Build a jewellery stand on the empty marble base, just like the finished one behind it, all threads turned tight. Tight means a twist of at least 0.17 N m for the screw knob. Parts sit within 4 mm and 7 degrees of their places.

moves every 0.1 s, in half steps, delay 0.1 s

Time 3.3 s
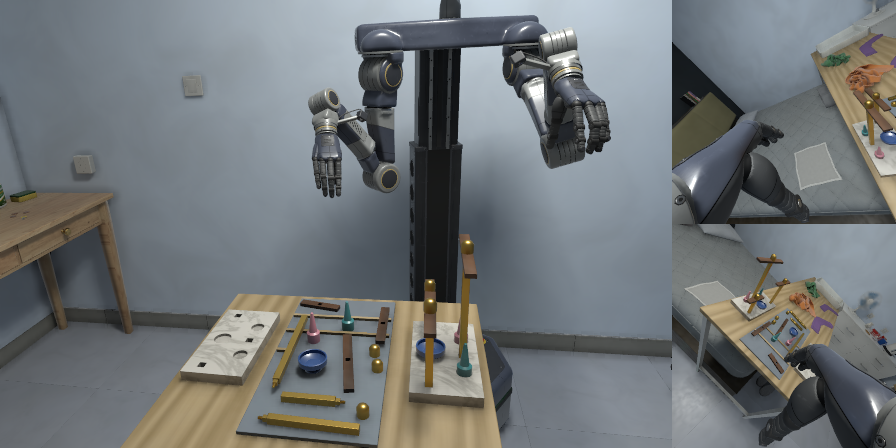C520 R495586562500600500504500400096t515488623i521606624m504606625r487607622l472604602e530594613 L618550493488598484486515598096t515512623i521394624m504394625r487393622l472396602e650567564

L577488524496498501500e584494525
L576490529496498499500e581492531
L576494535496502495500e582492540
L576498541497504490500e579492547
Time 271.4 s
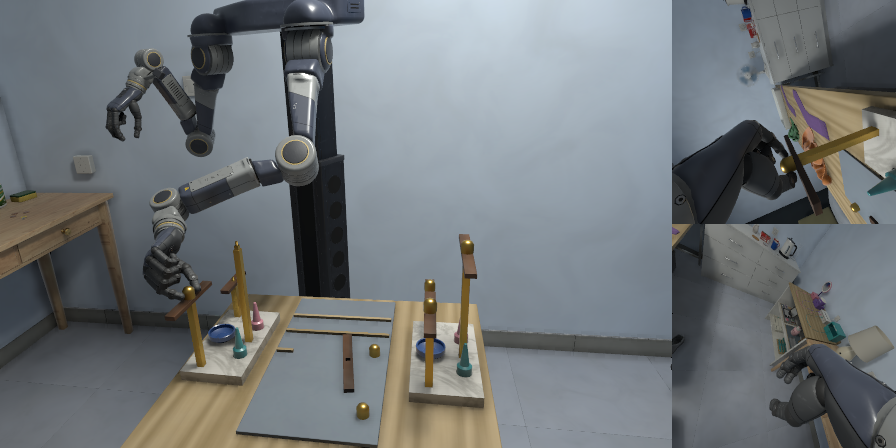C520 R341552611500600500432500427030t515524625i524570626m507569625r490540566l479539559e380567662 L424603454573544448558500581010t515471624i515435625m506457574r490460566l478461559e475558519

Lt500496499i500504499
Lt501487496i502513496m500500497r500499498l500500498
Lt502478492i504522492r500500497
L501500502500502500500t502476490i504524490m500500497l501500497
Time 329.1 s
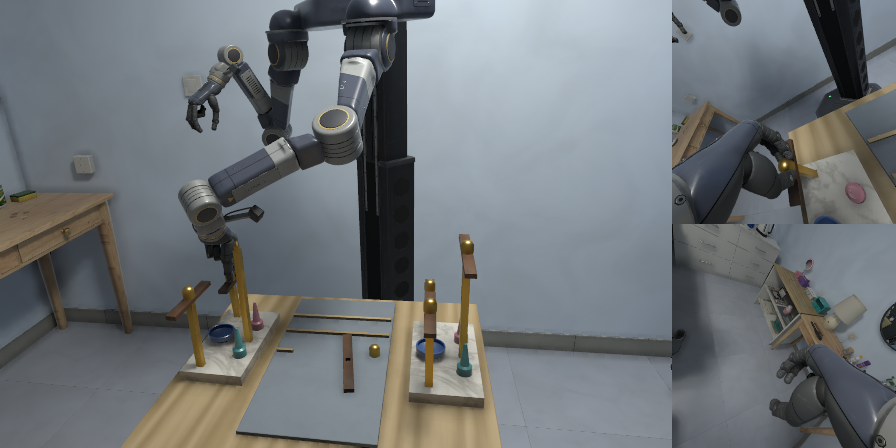C520 R394552633501600500416500446030t515524625i524570626m507569625r490540566l479539559e445567672 L434617500500600501503501400014t515468624i524441625m506437625r490457556l478458551e499540493

Lm500507497
hold
hold
hold
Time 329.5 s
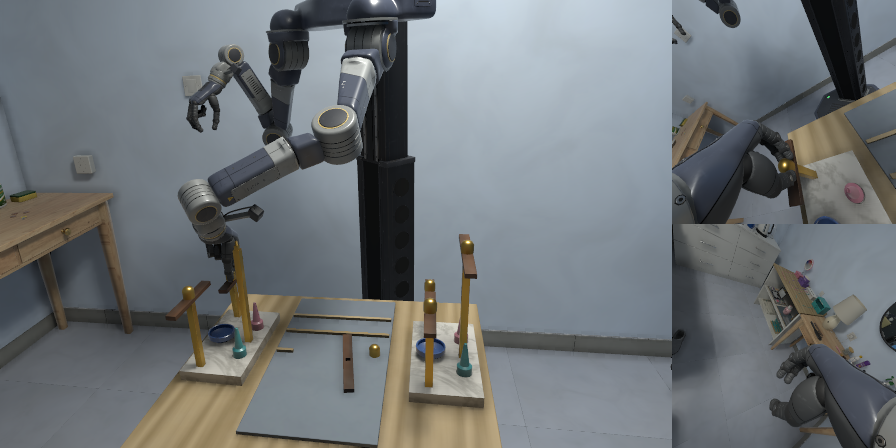C520 R395552633500600500416500446030t515524625i524570626m507569625r490540566l479539559e445567672 L434617500500600500503500400015t515469624i523441625m506437626r490457556l478458551e499540493

L501498502
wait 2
Lt499493498m500505498
Lt500497499i500501500m500502499
Lt500501500i500499500m500499500
L502500501500494500500t500502500i500498500m500498500
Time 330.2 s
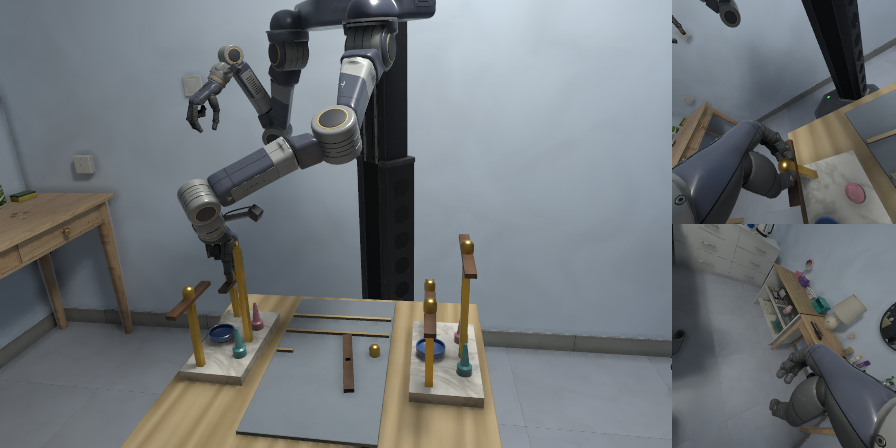C520 R395552633500600500416500446030t515524625i524570626m507569625r490540566l479539559e445567672 L434617500500600500503500400015t515469625i523441625m506437626r490457556l478458551e499540493

L502500501498456501500t500503500i500496500m500497500e548512493
L502500501498416501500t500504500i500495500m500496500
L504498501500400500500t500504500i500493500m500496500r500500503l500500502e610534507
L504498501501398502500i500495500m500498500r500500504l501502505
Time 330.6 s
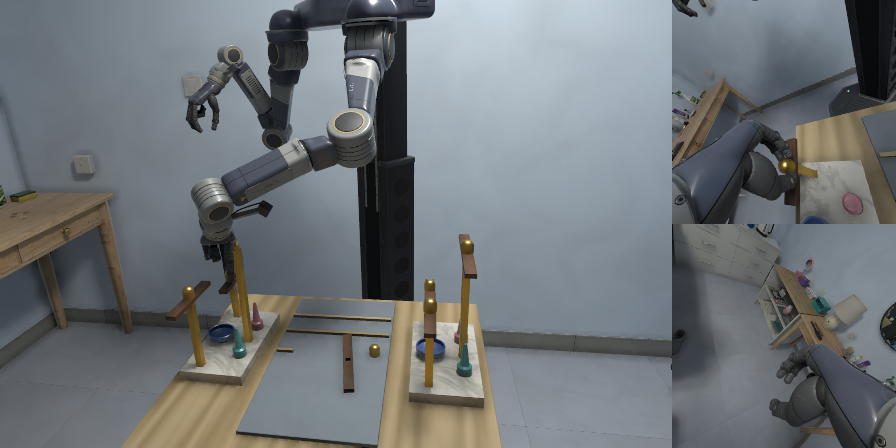C520 R394552633501600500416501446030t515524625i524570626m507569625r490540566l479539559e445567672 L434617500501600499535499406023t515473625i523437625m506433626r490457556l478458551e510543492

L502500501501402502500t500501500r500504505l501503504e592528524
L501498502500406500500r500502505l500502504
L501498504500412500500r500500503l500500503
L499498504501418502500r500499503l500500503
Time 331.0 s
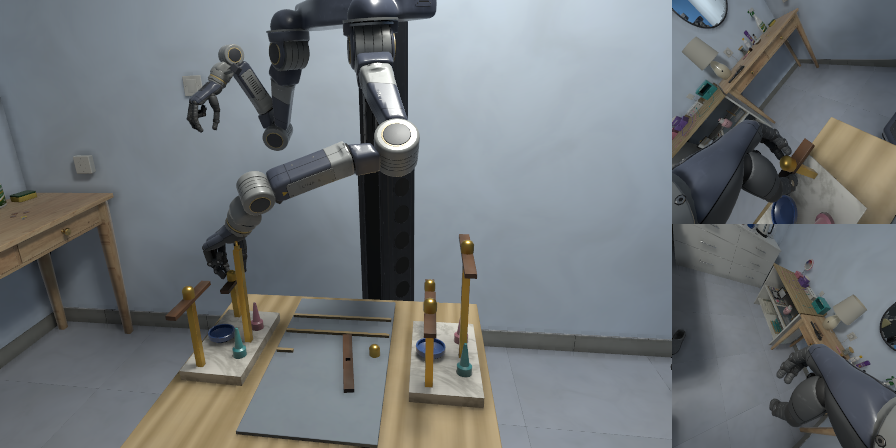C520 R395552633500600500416500446030t515524625i524570626m507569625r490540566l479539559e445567672 L434617500501600499590499456029t515475625i523432625m506431626r490460562l479461556e530549497

L501498502500420500500r500500502
L501500502500418500500e511568586
L500500500500416500500r500501501l500500501
L501498498500412500500r500501501
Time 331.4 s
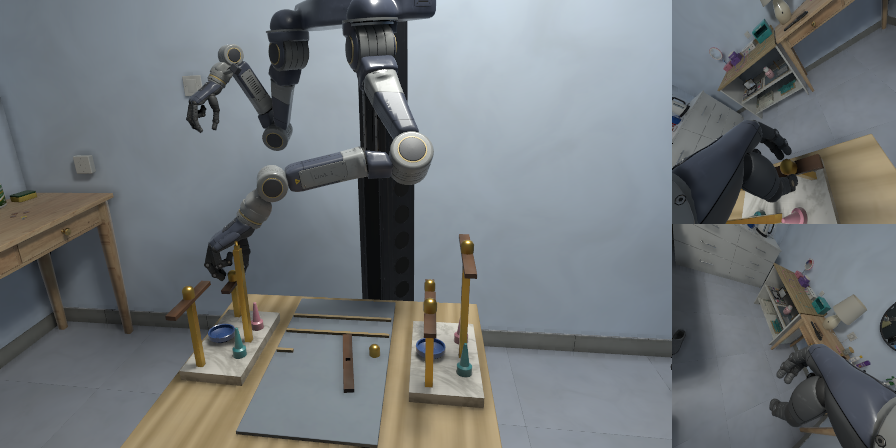C520 R395552633500600500416500446030t515524625i524570626m507569625r490540566l479539559e445567672 L434617500500600500599500517029t515475625i523432625m506431626r490459565l478461559e537559510

L503500497499406498500
L504502499499404496500e442540582
L506504500499408496500
L506506500499410496500e440496477
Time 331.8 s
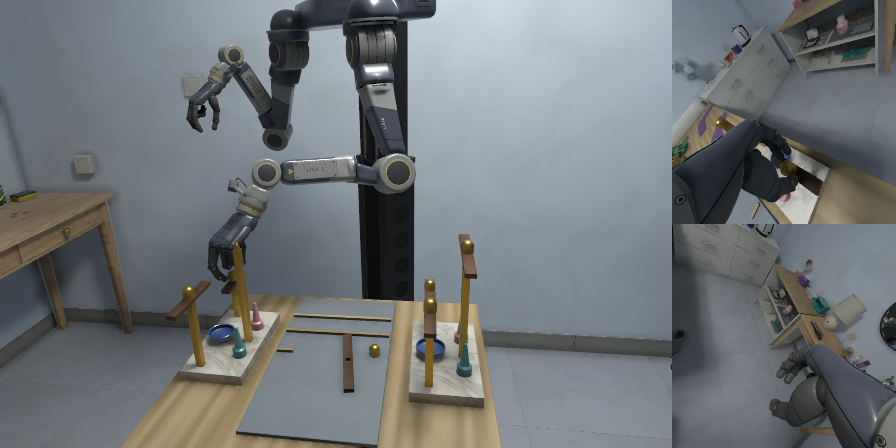C520 R395552633500600500416500446030t515524625i524570626m507569625r490540566l479539559e445567672 L433616500499600501565500576029t515475625i523432625m506431626r490460566l478461560e529572533

L504504501499408498500
L503500497500406500500
L502498499500402500500
L501498502499398498500e396468471
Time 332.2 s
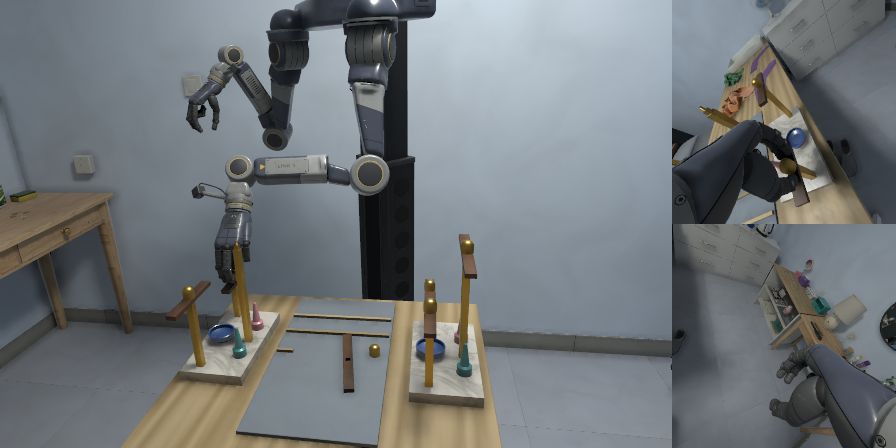C520 R395552633500600500416500446030t515524625i524570626m507569625r490540566l479539559e445567672 L434617500500600501500499600029t515475625i523432625m506431626r490460566l478461560e513570527

L501498502499396498500
L502498501500400500500
L503498503502436499500
L502498501502478499500
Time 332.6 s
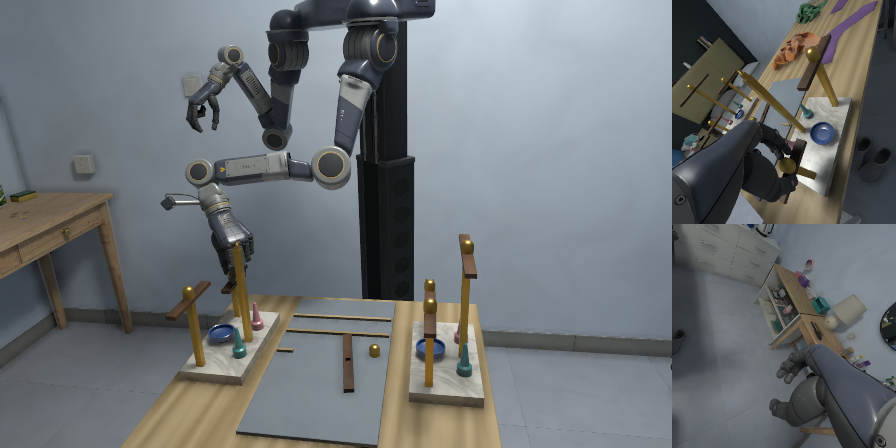C520 R394552633500600500416500446030t515524625i524570626m507569625r490540566l479539559e445567672 L434617500500600500430500571029t515475625i523432625m506431626r490460566l478461560e492564525

L504498499500496500500
hold
Lt500496500i500503500m500504500
Lt500494500i500505500m500506500
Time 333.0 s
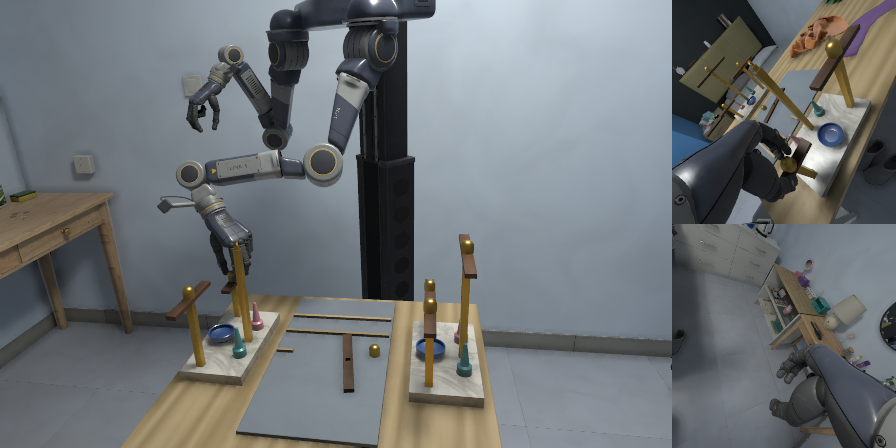C520 R395552633500600500416500446030t515524625i524570626m507569625r490540566l479539559e445567672 L434617500500600500423500564028t515475625i523432625m506431626r490460566l478461560e490563525

L501500498t500494500i500505500m500506500
L503500497t500495500i500505500m500506500
L504500499t500500499i500505500m500502500
Lt500496499i500501500m500502499
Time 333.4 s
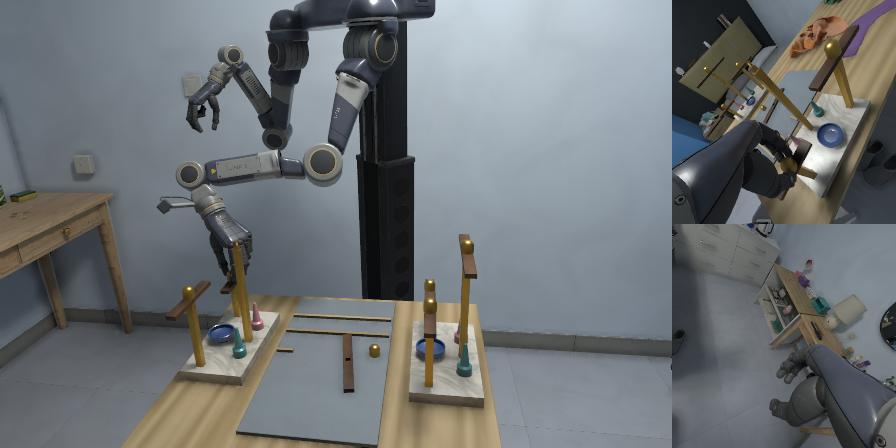C520 R394552633500600500416500446030t515524625i524570626m507569625r490540566l479539559e445567672 L434617500500600500423500564018t515470625i524437626m506437626r490460566l478461560e490563525

L504500501500506500500t501490498i500502499m500504498r500500499l501500499
L504500499500540500500t502484496i499504498m499506497r500500497l501500497
L502500499500580500500t501484495i499507497m499508496e567524494
L502500499500600500500i499508497r500500497l501500497
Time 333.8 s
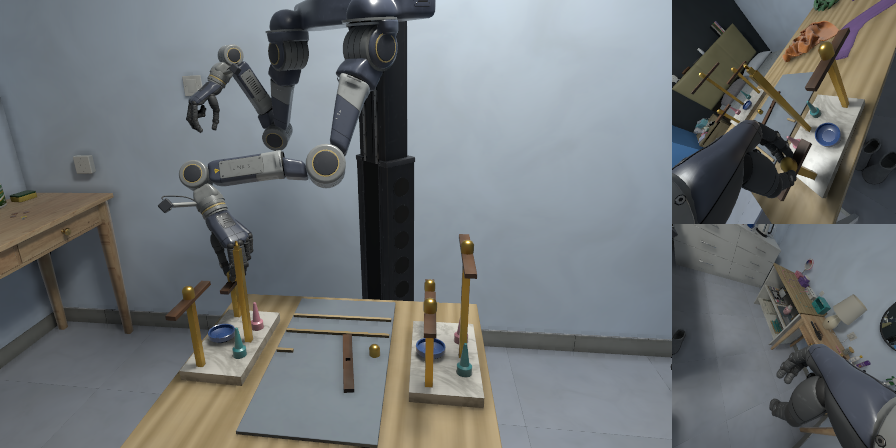C520 R394552633501600500416500446030t515524625i524570626m507569625r490540566l479539559e445567672 L434617500500600500432500573016t516469625i524437626m506438626r490460565l479461558e493564525

L504500501500604500500m500508497r500500497
L504500501500602500500l500500498e599528527
L502500501500598500500r500500497l500500498
L502500501500596500500e581518552
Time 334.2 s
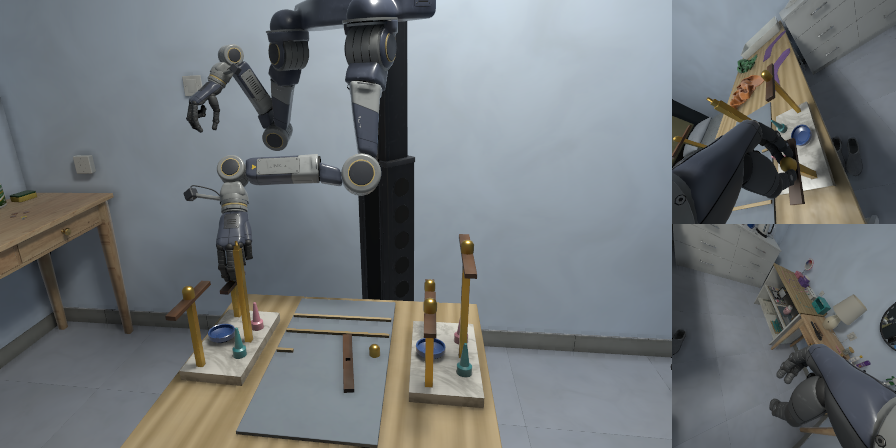C520 R395552633500600500416500446030t515524625i524570626m507569625r490540566l479539559e445567672 L434617500501600500503500600015t516468624i524438625m506438625r491460561l479461555e514571527

L502500499501596502500r500499497l500499498
L499498498501596502500e555500518
L501498498498596501500e553480452
L503500495498596501500r499499499l500499498
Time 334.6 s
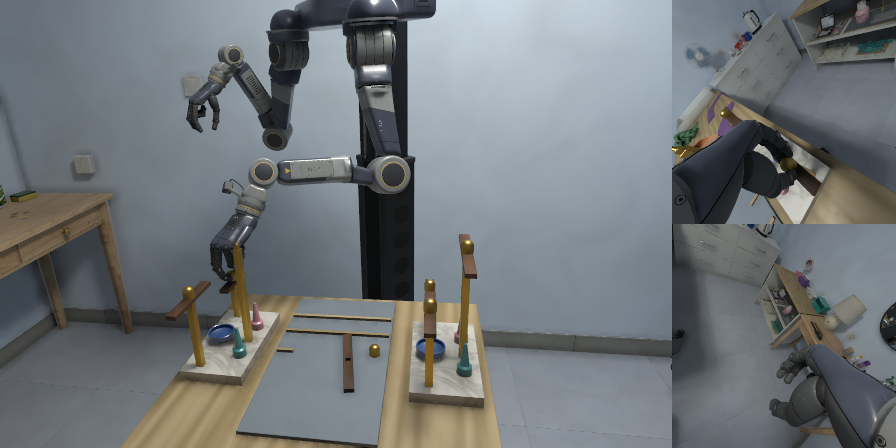C520 R395552633500600500416500446030t515524625i524570626m507569625r490540566l479539559e445567672 L434617501500600501570499572015t516468624i524438625m506438625r491460558l479460553e529573536

L505500496500592500500
L505500496502586499500
L505500496502584499500t499486496r500499499
L503500497502584499500
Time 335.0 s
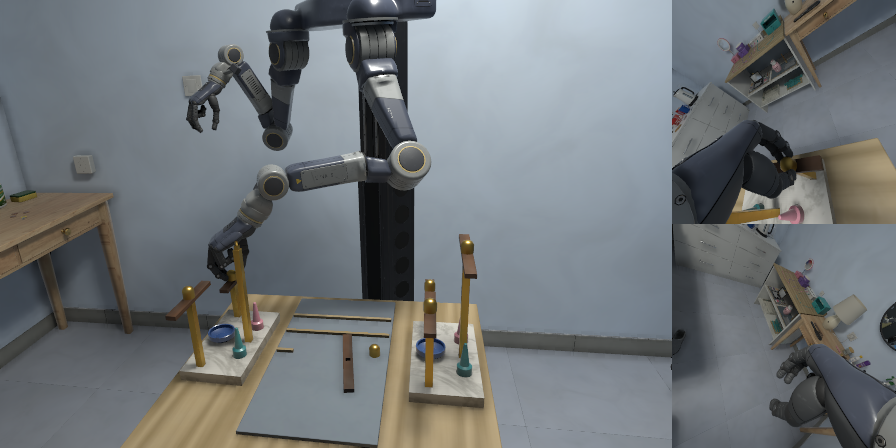C520 R395552633500600500416500446030t515524625i524570626m507569625r490540566l479539559e445567672 L434617500501600500600499502015t516468624i524438625m506438625r490459557l478459551e536557506

L501500496500586500500
L501498496500590500500
L499498498502596499500
L498498501502602499500
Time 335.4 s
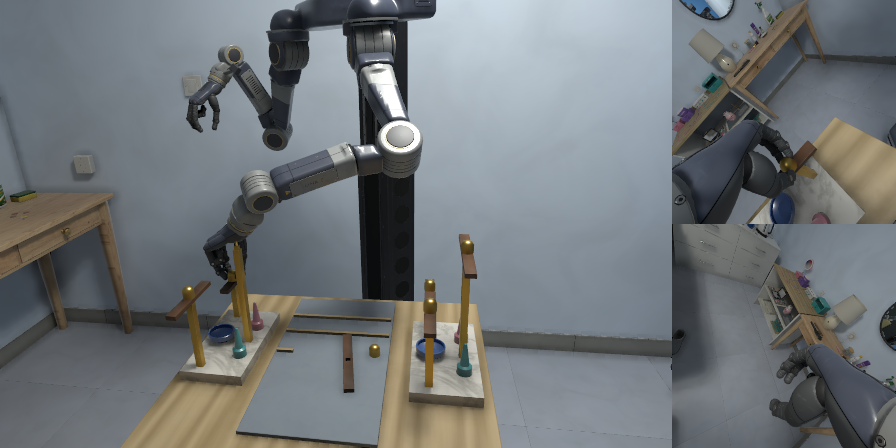C520 R395552633500600500416500446030t515524625i524570626m507569625r490540566l479539559e445567672 L435617500501600499579499439015t515468624i524438625m506438625r490458556l478459551e524548495

L500498500502604499500
L500498500502604499500e381460491
L499496502500584500500
L499496502500542500500
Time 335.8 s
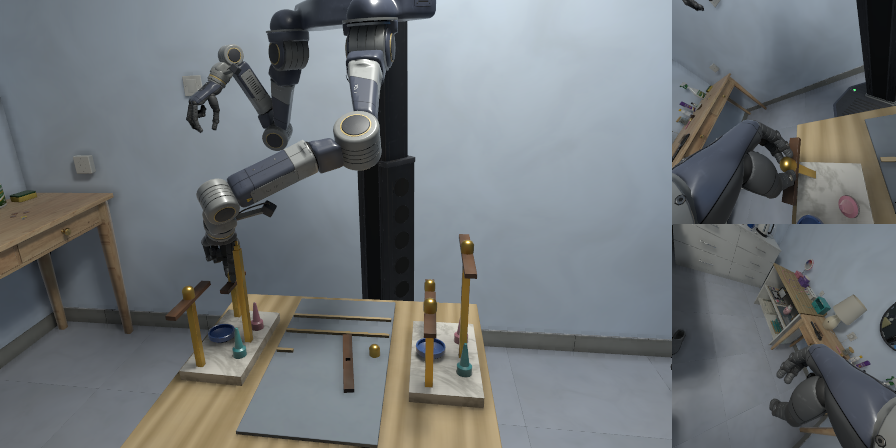C520 R395552633500600500416500446030t515524625i524570626m507569625r490540566l479539559e445567672 L434617500500600500515500401015t515468624i524439625m506438625r490458556l478459551e501541493

L501496502500512500500
hold
hold
hold
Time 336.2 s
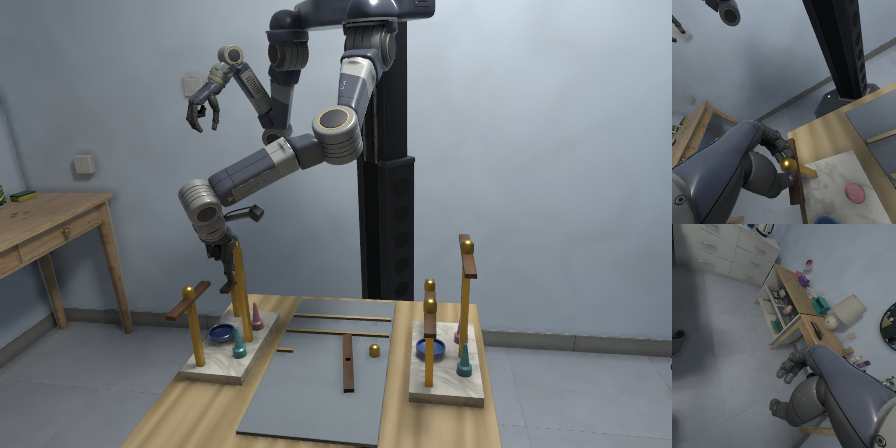C520 R395552633500600500416500446030t515524625i524570626m507569625r490540566l479539559e445567672 L434617500500600500503500400015t515468624i524438625m506438626r490458556l478459551e500540493

Lt501488497i499506499m500506498r500499500
Lt500495499i499502500m500502499
L502498501t500501500i500499500m500499500r500501500
L502500499500492500500t500502500i500498500m500498500r500501500
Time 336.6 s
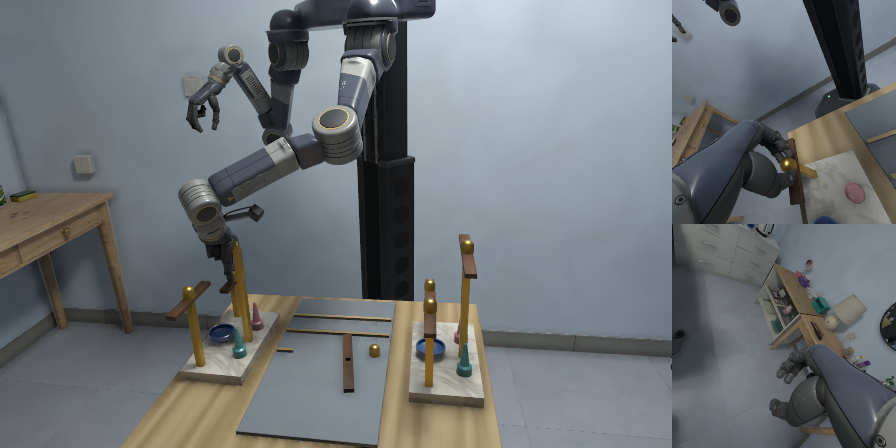C520 R395552633500600500416500446030t515524625i524570626m507569625r490540566l479539559e445567672 L434617500500600500504500400016t515469624i524438625m506438626r490457556l478459551e499540493

L502500499500456500500t500503500i500497500m500497500
L504500501500416500500t500504500i500496500m500496500e595528497
L504498501501398502500t500504500i500496500m500496500r500501502l501502502
L504498501500398500500r500501506l500502505
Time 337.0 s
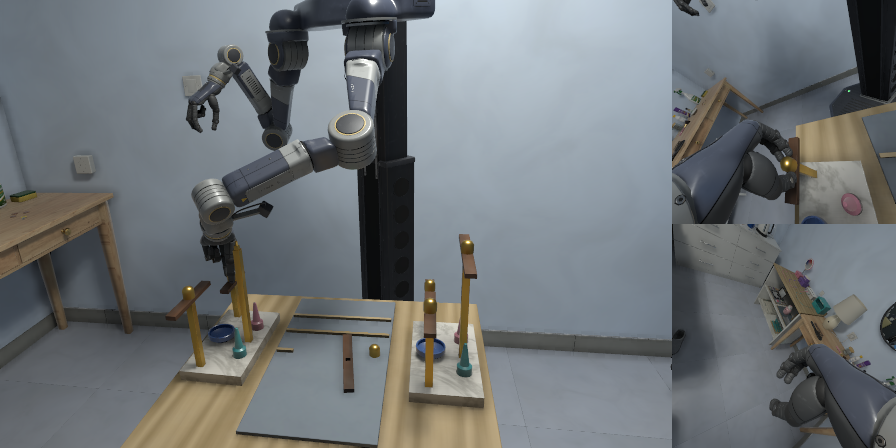C520 R394552633501600500416500446030t515524625i524570626m507569625r490540566l479539559e445567672 L434617500501600500536499407023t514472625i524435625m506434626r490458556l478459551e510544493

L502498501500402500500m500499499r500500505l500501504e588528525
L501500502498406501500r500500503l500500503
L499500504500412500500r500500502
L499498504501418502500l500500502
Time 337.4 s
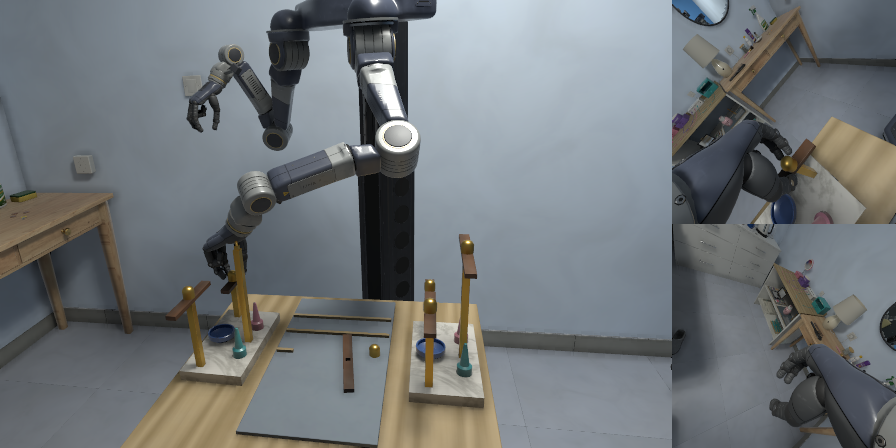C520 R395552633500600500416500446030t515524625i524570626m507569625r490540566l479539559e445567672 L435617499501600499590499457028t514475625i524432625m506432625r490459562l478461555e531550498

L501498502501420502500r500500502
L501498502500418500500r500500502l500500502
L502500499499416498500r500500502
L501500498499412498500r500500502l501500502
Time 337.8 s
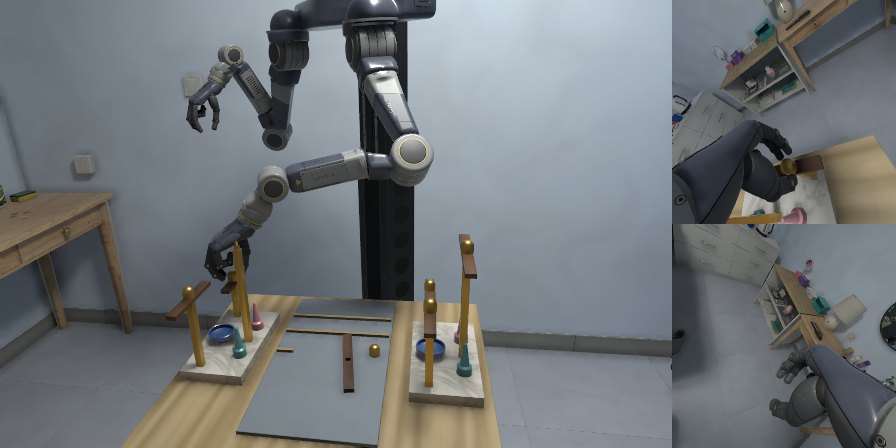C520 R395552633500600500416500446030t515524625i524570626m507569625r490540566l479539559e445567672 L434617500500600501597500526028t514475625i524432625m506432625r490459564l478461558e537565518

L501500498499404498500i499500500
L504502501499404498500
L507506502499408496500e443512520
L506506500499410496500
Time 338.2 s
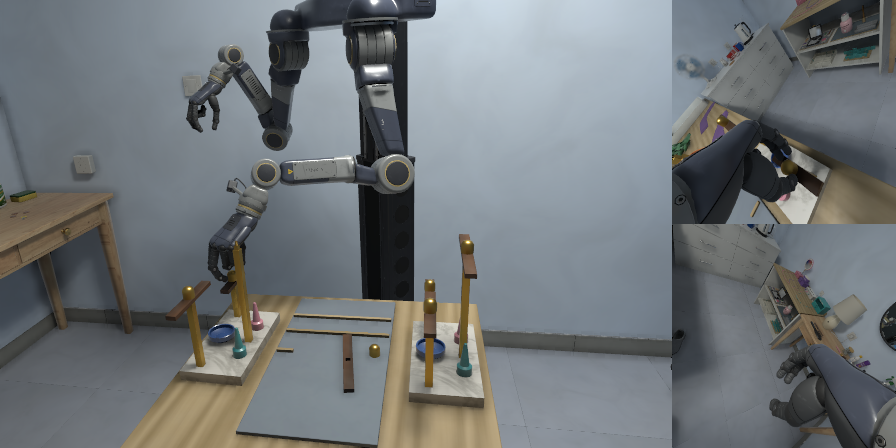C520 R395552633500600500416500446030t515524625i524570626m507569625r490540566l479539559e445567672 L433616500499600501563500577028t514475625i524432625m506432625r490459566l479461559e528573535

L505502496499406498500
L504500499499402498500e409476448
L501498502499398498500
L501498502499396498500
